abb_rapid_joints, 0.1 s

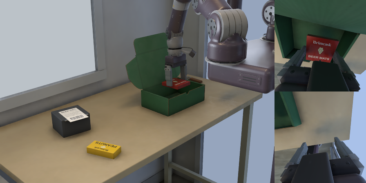R joints 12 14 44 120 22 1 -34, 296 -241 928, 2 0 -100, 0 -100 0, 94. L joints -30 65 -4 89 3 35 27, 447 -44 886, -8 1 -100, -2 -100 -1, 92. Torso joints 789. Base. Camera -543 1196 1426, 67 -66 -35, -71 -70 -3
T_ROB_R: MoveAbsJ [12.3,13.6,44.4,120.0,21.7,0.7,-34.2], vmax, fine, tool0;
T_ROB_R: g_MoveTo 94.0;
T_ROB_L: MoveAbsJ [-30.1,64.9,-3.9,88.6,3.1,34.6,26.7], vmax, fine, tool0;
T_ROB_L: g_MoveTo 91.9;
Set_torso [788.6];
Set_base [0.0,0.0,0.0];

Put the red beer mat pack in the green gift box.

T_ROB_R: MoveAbsJ [12.3,13.5,44.4,119.9,21.7,0.8,-34.2], vmax, fine, tool0;
T_ROB_L: MoveAbsJ [-31.1,73.1,-3.4,80.9,3.3,33.1,26.8], vmax, fine, tool0;
T_ROB_L: g_MoveTo 87.6;
Set_base [0.0,-0.1,0.0];
